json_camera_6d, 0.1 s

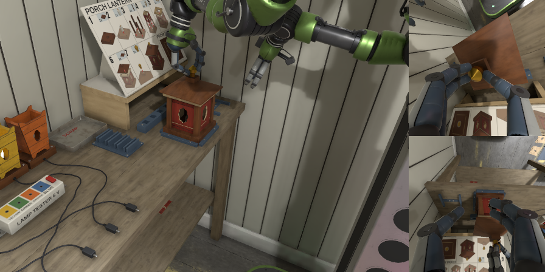R 157 -187 1129, -38 71 59, -30 50 -81, 46, tips 0 -32 146, 12 31 146, -12 31 147. L -40 -216 1115, 27 69 67, -83 52 -20, 19, tips 0 18 144, 12 -18 146, -12 -18 145. Base. Camera 668, 6 -83 -55
{"right": {"position": [0.157, -0.187, 1.129], "rotation": [0.874, 0.485, -0.017, -0.296, 0.505, -0.811], "gripper": 0.046, "thumb": [0.000, -0.032, 0.146], "index": [0.012, 0.031, 0.146], "middle": [-0.012, 0.031, 0.147]}, "left": {"position": [-0.040, -0.216, 1.115], "rotation": [0.491, 0.500, -0.713, -0.828, 0.521, -0.204], "gripper": 0.019, "thumb": [0.000, 0.018, 0.144], "index": [0.012, -0.018, 0.146], "middle": [-0.012, -0.018, 0.145]}, "base": [0.000, 0.000, 0.000]}

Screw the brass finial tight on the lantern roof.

{"right": {"position": [0.158, -0.187, 1.129], "rotation": [0.874, 0.486, -0.017, -0.296, 0.505, -0.811], "gripper": 0.046, "thumb": [0.000, -0.032, 0.146], "index": [0.012, 0.030, 0.146], "middle": [-0.012, 0.030, 0.147]}, "left": {"position": [-0.040, -0.216, 1.116], "rotation": [0.190, 0.545, -0.816, -0.933, 0.360, 0.024], "gripper": 0.004, "thumb": [0.000, -0.001, 0.136], "index": [0.012, -0.001, 0.140], "middle": [-0.012, -0.003, 0.140]}, "base": [0.000, 0.000, 0.000]}
